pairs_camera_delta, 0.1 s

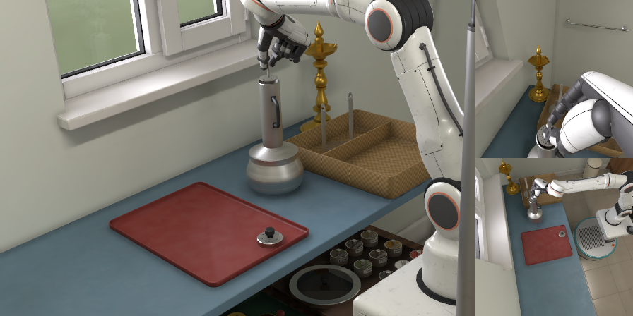R 84 -252 1986, -25 66 71, 76 -32 57, 0, tips 21 53 176, 23 80 178, 10 64 89, -14 61 80, -31 59 73. Camera 951, -8 -91 -41

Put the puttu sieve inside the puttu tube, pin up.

position x=+0 y=+4 z=+1 thumb thumb_x=+2 thumb_y=+14 thumb_z=-5 index index_x=+2 index_y=-14 index_z=-5 middle middle_x=+0 middle_y=+0 middle_z=+0 ring ring_x=+0 ring_y=+0 ring_z=+0 little little_x=+1 little_y=+0 little_z=+0
